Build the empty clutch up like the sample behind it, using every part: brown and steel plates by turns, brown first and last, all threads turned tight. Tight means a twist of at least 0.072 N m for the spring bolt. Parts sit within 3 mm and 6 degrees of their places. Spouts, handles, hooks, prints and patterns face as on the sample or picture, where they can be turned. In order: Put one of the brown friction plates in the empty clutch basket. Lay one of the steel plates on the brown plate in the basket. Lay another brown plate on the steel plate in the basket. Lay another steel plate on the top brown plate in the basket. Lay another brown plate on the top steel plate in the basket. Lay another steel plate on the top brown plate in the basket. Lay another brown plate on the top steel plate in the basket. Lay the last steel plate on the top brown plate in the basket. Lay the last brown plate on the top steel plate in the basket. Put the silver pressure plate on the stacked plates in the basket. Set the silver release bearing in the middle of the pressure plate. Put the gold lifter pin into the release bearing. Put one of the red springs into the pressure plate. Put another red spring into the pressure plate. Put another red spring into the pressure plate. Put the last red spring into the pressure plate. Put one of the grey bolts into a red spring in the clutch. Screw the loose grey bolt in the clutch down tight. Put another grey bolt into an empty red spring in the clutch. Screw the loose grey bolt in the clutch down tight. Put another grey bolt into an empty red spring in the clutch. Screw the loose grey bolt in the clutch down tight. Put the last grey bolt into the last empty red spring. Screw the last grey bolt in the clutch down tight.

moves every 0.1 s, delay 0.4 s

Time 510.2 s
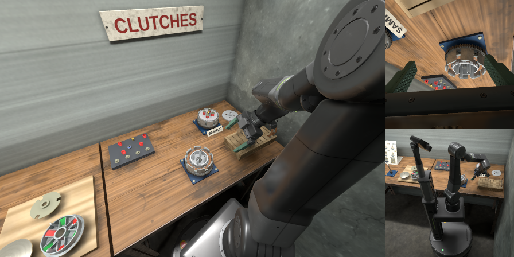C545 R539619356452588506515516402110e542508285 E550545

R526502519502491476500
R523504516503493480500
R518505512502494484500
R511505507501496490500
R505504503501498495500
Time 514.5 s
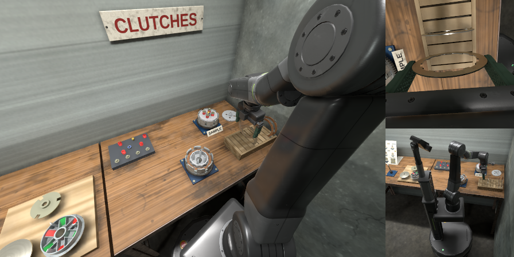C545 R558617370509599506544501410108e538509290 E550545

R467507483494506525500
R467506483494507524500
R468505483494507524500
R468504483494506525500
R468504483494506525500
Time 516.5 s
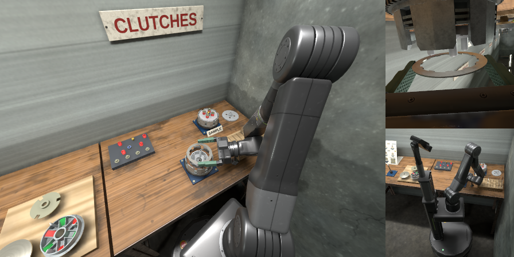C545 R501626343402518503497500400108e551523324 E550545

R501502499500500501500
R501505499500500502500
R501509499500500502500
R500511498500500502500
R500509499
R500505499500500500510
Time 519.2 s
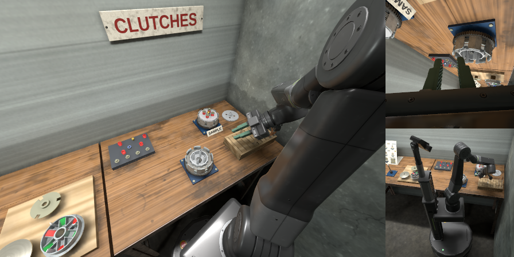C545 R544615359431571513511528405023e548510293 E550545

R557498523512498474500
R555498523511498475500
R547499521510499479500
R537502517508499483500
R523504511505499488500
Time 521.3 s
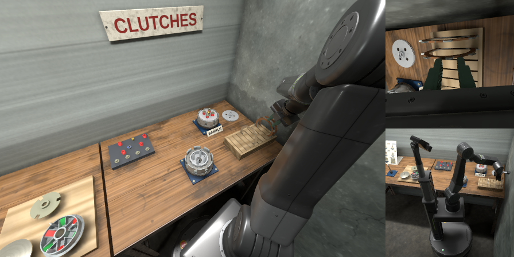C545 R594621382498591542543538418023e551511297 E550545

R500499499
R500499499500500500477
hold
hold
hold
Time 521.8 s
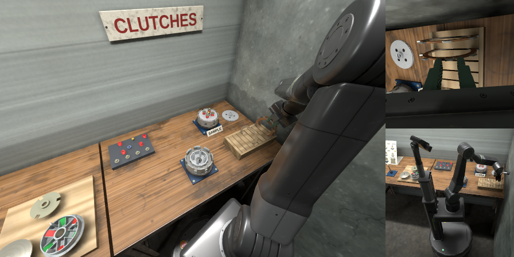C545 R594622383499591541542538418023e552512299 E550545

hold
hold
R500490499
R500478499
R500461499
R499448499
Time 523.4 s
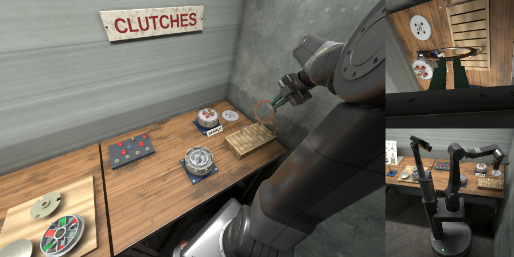C545 R580590375479591535529540413011e544507281 E550545

R454520472492504526500
R455522473492504526500
R456523474492505526500
R457524474492505526500
R459525475492505525500
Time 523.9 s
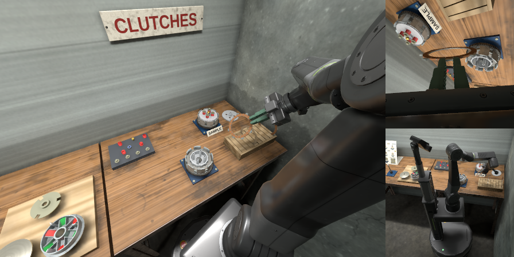C545 R554600360442576528502535406011e543507277 E550545

R460526475492505525500
R462527476493505524500
R466526479493505522500
R474524484494503517500
R482522488496502511500
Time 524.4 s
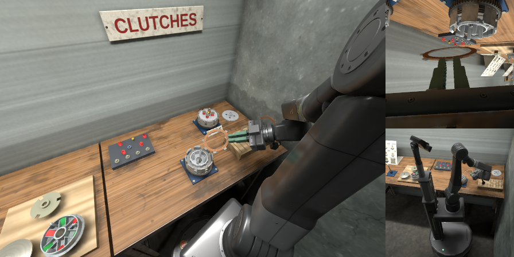C545 R530612347414545526480518404011e548508286 E550545

R491517493498501506500
R497510496
R499505498
hold
hold
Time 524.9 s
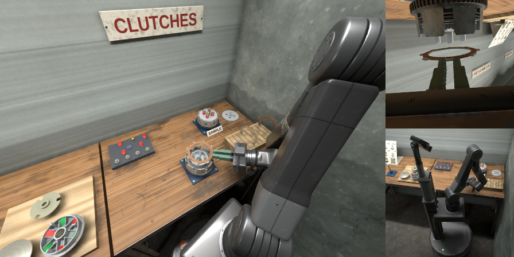C545 R516625339406518529471501404011e562519312 E550545

hold
R500502499
R500505499
R500509500
R500511500
R500509499
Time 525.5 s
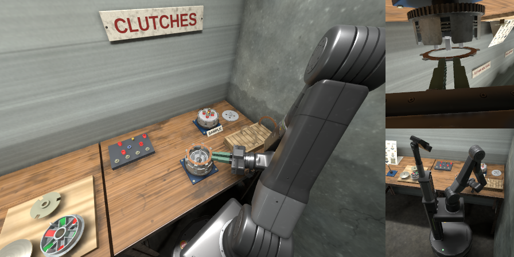C545 R516627338406518529471500404011e564522317 E550545

R500505499500499500512
R500502499
hold
hold
hold
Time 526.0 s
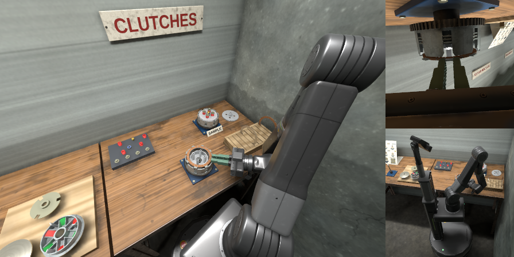C545 R516632338406518529471500404011e567526323 E550545

hold
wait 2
R501493500500500498500
R503486502500499496540
R508481505501497491540
R514480509502494485540
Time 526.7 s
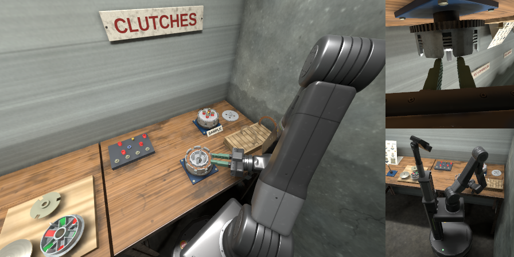C545 R516632338406518528472500404023e568527324 E550545

R518480512503492479540
R520482515503491477540
R522483517503491476540
R524483517502491476521
R524485517503491475500
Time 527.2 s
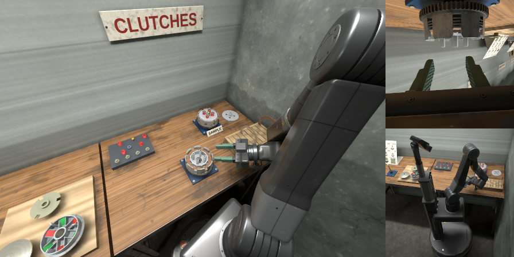C545 R520624342409534522479506402061e558516307 E550545

R525488518503491475500
R526491518503491476500
R527494519503491476500
R528498519503491476500
R529502520503491476500
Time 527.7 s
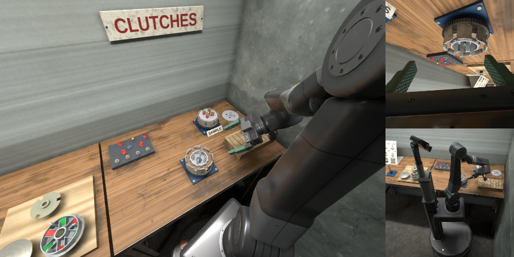C545 R533615351431571510502515401110e544508286 E550545

R530506521503491475500
R530509521502491475500
R530511521502491476500
R530513521503491477500
R526513518503493479500
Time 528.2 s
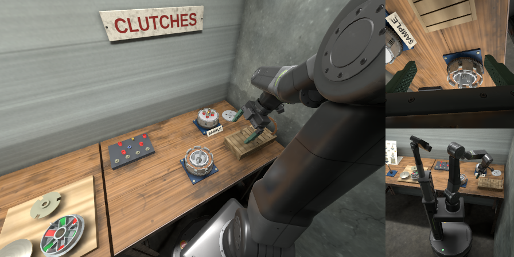C545 R549613362468595505525513404110e541508284 E550545

R520512514502494483500
R513510507501496490500
R506508502501498495500
R503504500
R501501499
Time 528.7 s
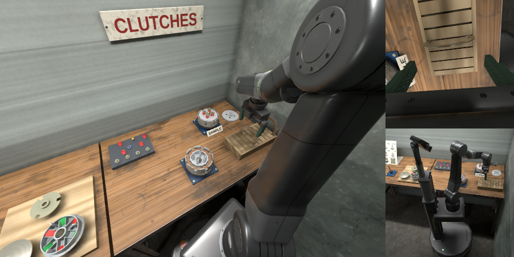C545 R564619373509599507543502410110e540509293 E550545

hold
hold
hold
R500504499
R500508499
R500515499499500500500
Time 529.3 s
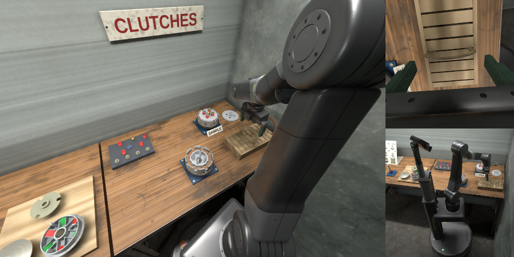C545 R567621375516598508546500411110e539510297 E550545

R501520499
R501521499
R500520498
R500518498
R500516499
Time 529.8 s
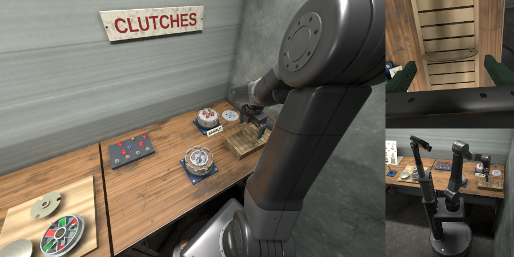C545 R567627375516598507546499411110e539511299 E550545

R500511499
R500507499
hold
hold
R500499499500500501460
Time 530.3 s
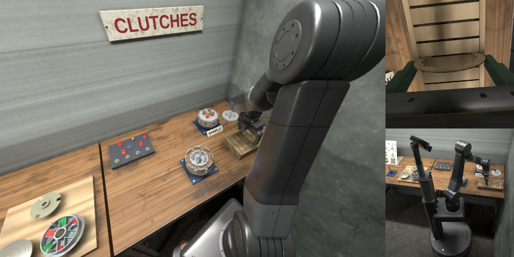C545 R567637374516598507546499411110e540514307 E550545

R500499499500500501460
R501500499500500500460
hold
R500499499500500500460
R500499499500500500490
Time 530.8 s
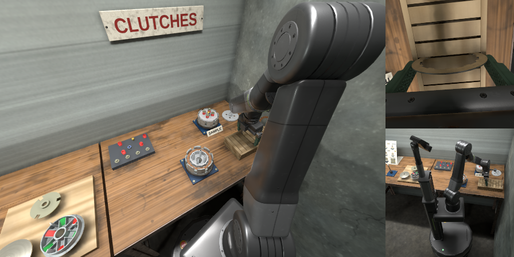C545 R567638374515599507546499411110e540514308 E550545

R500499499500500500490
R500500499500500500490
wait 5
R501491499
R501481499
R500466499
R498455498500500501500
R493456495499501505500
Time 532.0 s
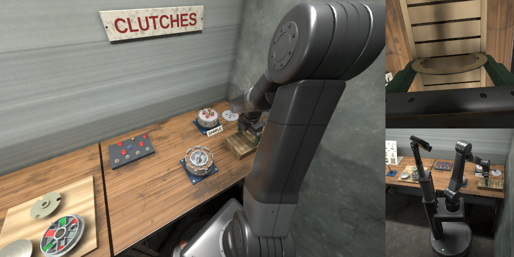C545 R567638374515599507546499411108e540514308 E550545

R487466492498502509500
R478481488496504514500
R471494484495505519500
R467503482495506522500
R465506481495506524500
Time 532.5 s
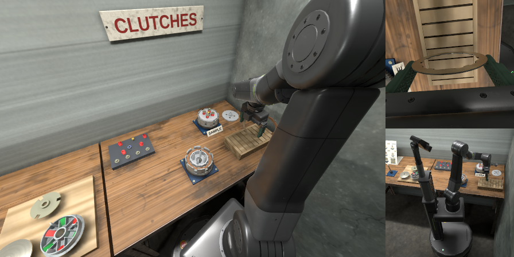C545 R565620374512599507545500411108e539510296 E550545

R463506480494506525500
R463506480494507525500
R464505481494507524500
R464505481494506524500
R464505481494506525500
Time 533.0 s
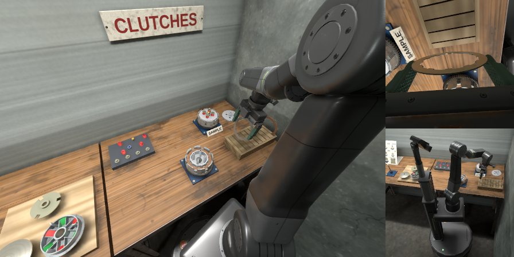C545 R549617366478597499535508407108e540509291 E550545

R465504481494507525500
R466504481494507525500
R466504482494506524500
R466503482493506524500
R467503482493506524500
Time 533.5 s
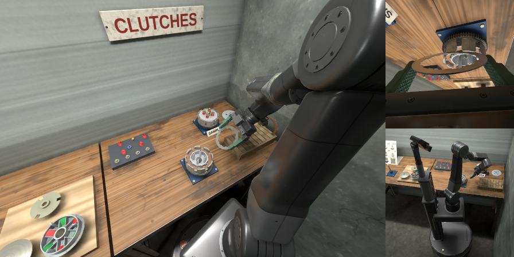C545 R529619356437577496520510402108e543510294 E550545

R470504484495506523500
R474506485495506520500
R481509488496504515500
R488511492497503510500
R494510495
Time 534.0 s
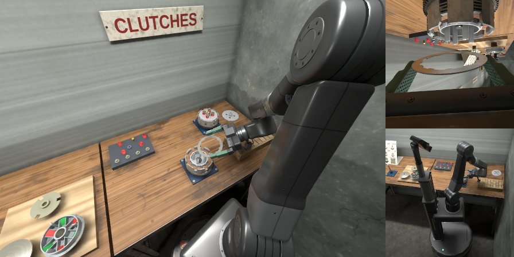C545 R510621347409541498504505400108e547514306 E550545

R498508497499500502500
hold
R500501499500500500500
hold
hold
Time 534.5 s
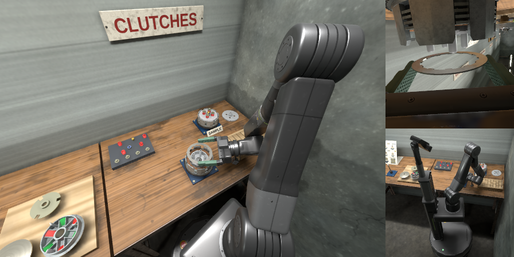C545 R501625342402518504496500400108e551522322 E550545

R501502499
R501506499
R501510499500500499500
R501511499
R500509499
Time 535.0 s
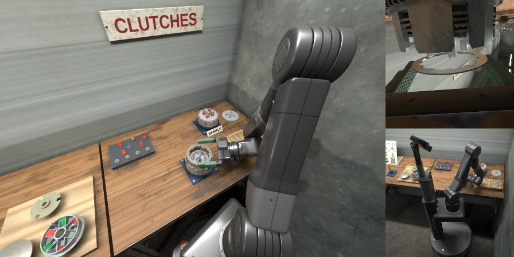C545 R501627342402517503496499400108e551523324 E550545

R500505499501500500510
R500502499
hold
hold
hold
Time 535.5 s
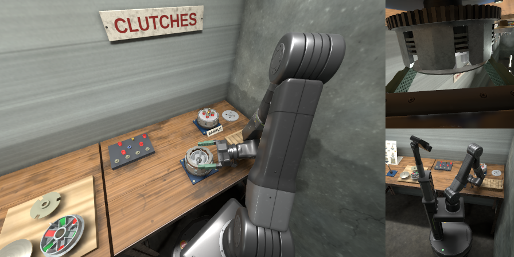C545 R501631342402518503496499400108e552527329 E550545

hold
hold
R500491499
R501480499500500499460
R506469501501499497460
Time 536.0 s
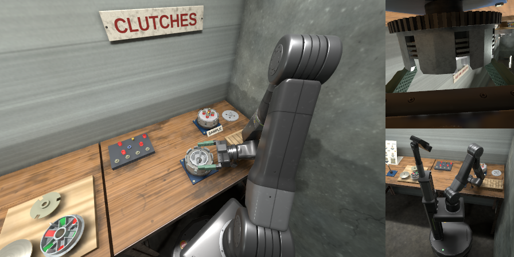C545 R501632342402518504496500400110e552527330 E550545

R514463504503499495460
R526470509505499489500
R538481515507499484500
R548491520510499480460
R555498522511499477460
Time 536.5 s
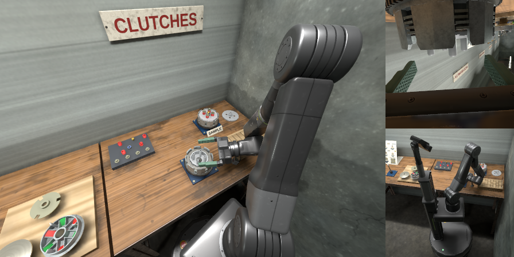C545 R502624343402520503497501400110e550521319 E550545

R558501524511498476473
R559502525511498476500
R559502525512498476500
R559501524512498475500
R560500524511498475500
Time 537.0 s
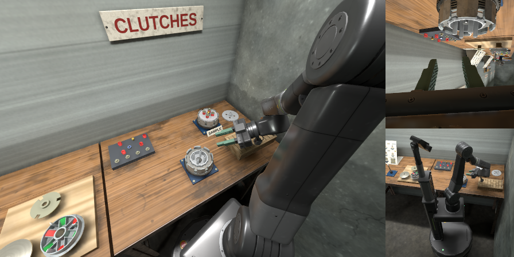C545 R524615351413549506502515401030e549511297 E550545

R560500525511499475500
R560500526512499475500
R560499526512498475500
R561498525511498475500
R559498525511498476500
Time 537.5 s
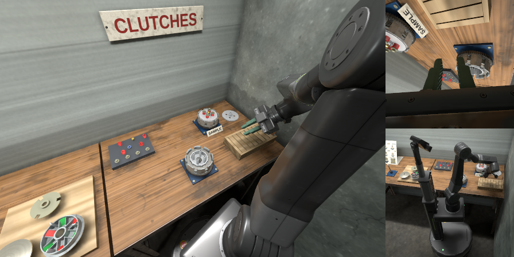C545 R556615364443580517516531406022e549510293 E550545

R550500522510498479500
R539502518508499483500
R524504512505499489500
R512505506502500494500
R504503502501500497500
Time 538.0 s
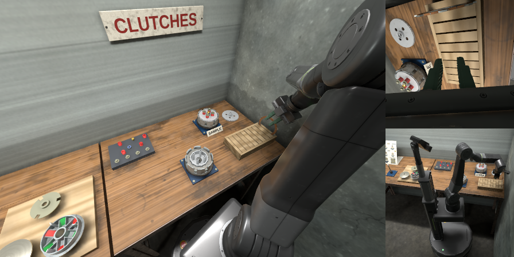C545 R589614378482592534535538414022e552511294 E550545

hold
hold
hold
R499503500
R499506500
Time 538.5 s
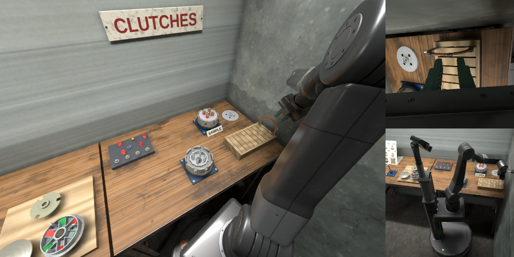C545 R601615384498591541543538418022e553512297 E550545

R498510502
R497513503
R497512503
R498509503
R499506502
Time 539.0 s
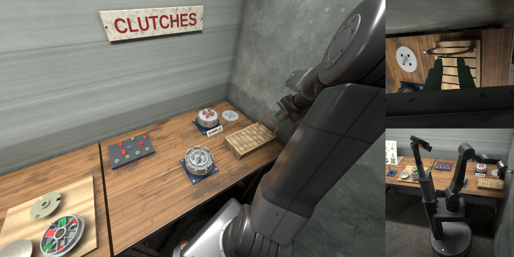C545 R601616384498591541543538418022e554512298 E550545

R499503500
R499501499
hold
hold
R500499499500500500477
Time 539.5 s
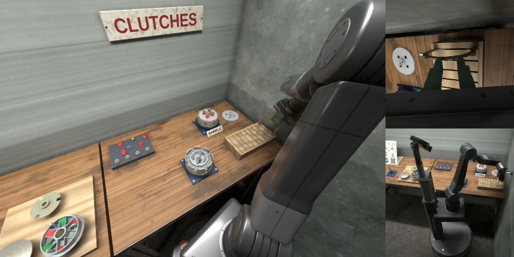C545 R600622386498591541543538418022e555514302 E550545

hold
hold
hold
hold
hold
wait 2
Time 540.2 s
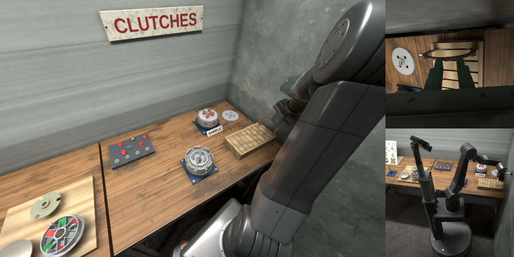C545 R600622386498591541543538418012e555514302 E550545

R500490499
R499478499
R498462498500501501500
R496452496500501502500
R487456491498501506500
R476469485497502512500
R464486478495503518500
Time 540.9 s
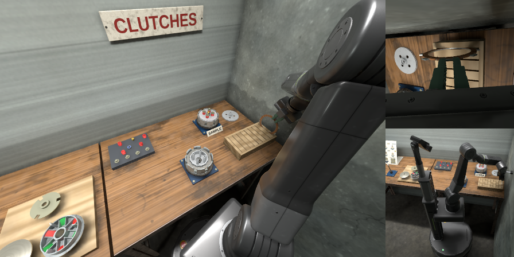C545 R600618386498591541543538418011e554513300 E550545

R454498472493504522500
R449505470492505525500
R447508469492505526500
R448511468492505526500
R448512468492505526500
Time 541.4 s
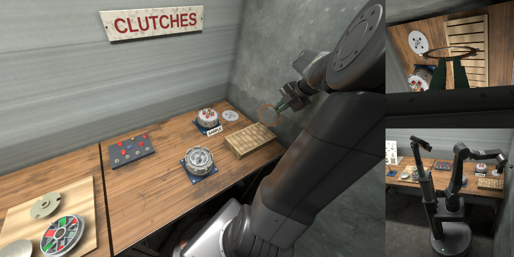C545 R590600380484591537533541415011e549509289 E550545

R449513470492505527500
R450514471492504527500
R452517471492505526500
R452518471492505526500
R453519471492505526500
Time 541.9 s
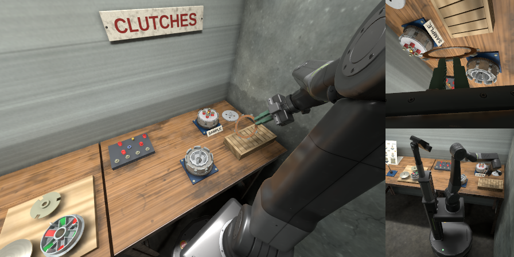C545 R562604364446579529505537407011e546508283 E550545

R455520473492505526500
R457521474492505525500
R461521476493504523500
R470520481495503518500
R480520487496503512500
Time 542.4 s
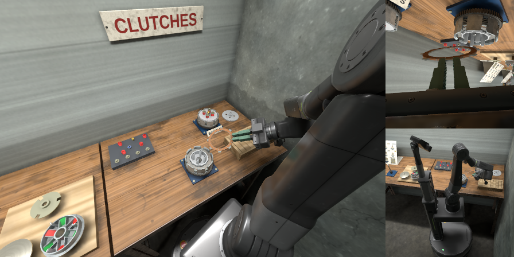C545 R535613349417549526482521404011e550509288 E550545

R489516492497501506500
R496510496499500502500
R499505498
hold
hold
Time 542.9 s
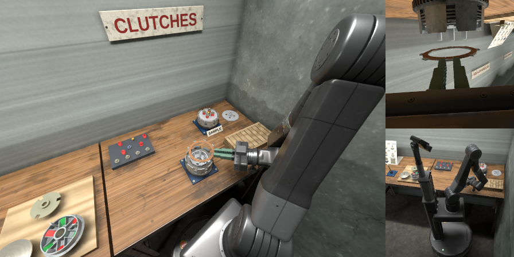C545 R517624339406519529471502404011e562519312 E550545

hold
R500502499
R499505500
R499509500500499501500
R499511500
R500509500
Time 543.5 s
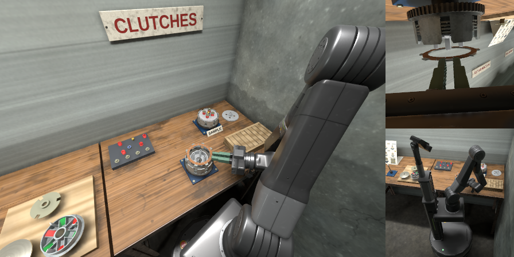C545 R516627338406517529471500404011e565522317 E550545

R500506499500500500512
hold
hold
hold
hold
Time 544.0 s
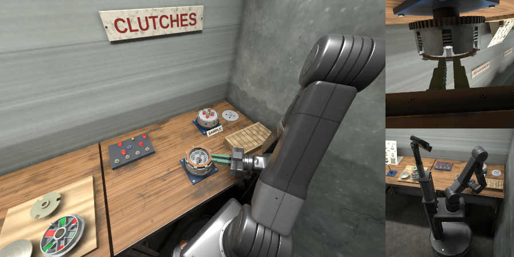C545 R515631339405516528472500404011e567527323 E550545

hold
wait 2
R501494501501499499500
R502490504502497498519
R504489511505492496500
R508492520509488493500
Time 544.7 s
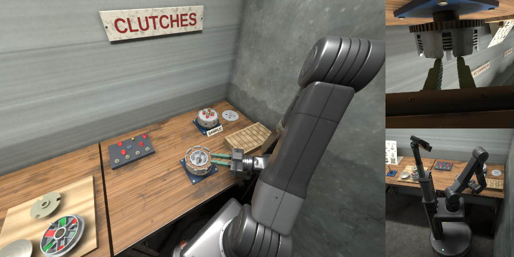C545 R515632338405517528472500404023e568528324 E550545

R511498527512484490500
R513502531513482489500
R513504533514481489500
R514504532514481489500
R514505532514481489500
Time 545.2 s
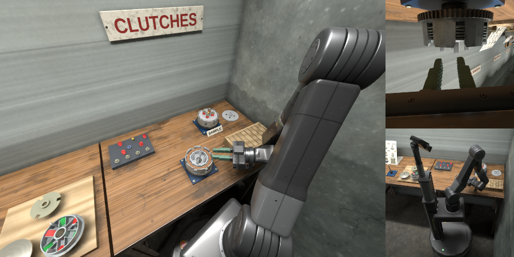C545 R518628344404521519483509402024e562523319 E550545

R514504532514481489500
R515505532514481489500
R515504533514481489500
R515504533514482488500
R516504533514482488500
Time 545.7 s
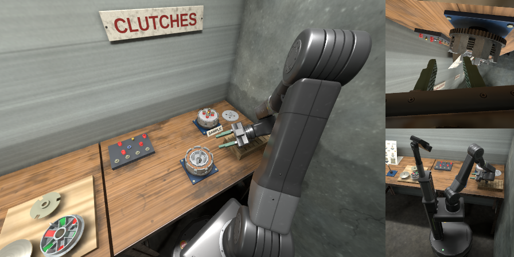C545 R525630361409540492523533408042e557525324 E550545

R516505533514481489500
R516505534514481489500
R516504534514481489500
R517503535514481489500
R517504535514481488500
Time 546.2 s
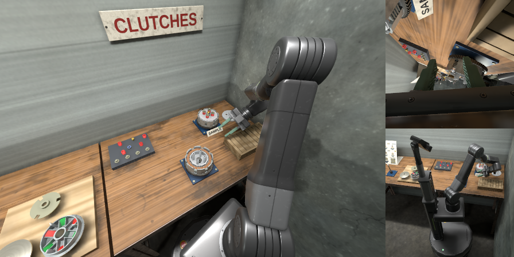C545 R534633380427563475561544434042e552530332 E550545

R516504535514481488500
R516504536514481489500
R517504536514481489500
R517503537515481489500
R517502537515481488500
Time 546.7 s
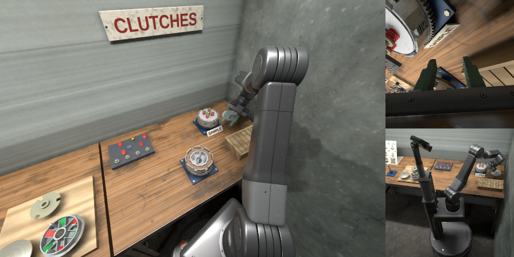C545 R544635400453583471587540473042e547536341 E550545

R517502537514481488500
R516503536514482489500
R514504531512485491500
R510505524510488493500
R506505514506492495500
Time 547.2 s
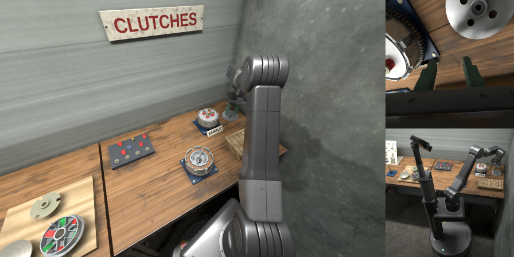C545 R553637420481597483596521516042e543543347 E550545

R503504506503496497500
hold
R501500499501500500500
hold
hold
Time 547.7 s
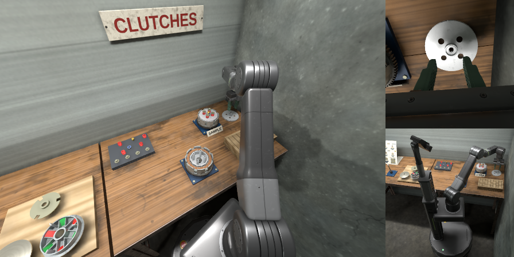C545 R560640436499600499590501543042e541548352 E550545

R499503499
R499508498
R499515498
R499520498
R499519499
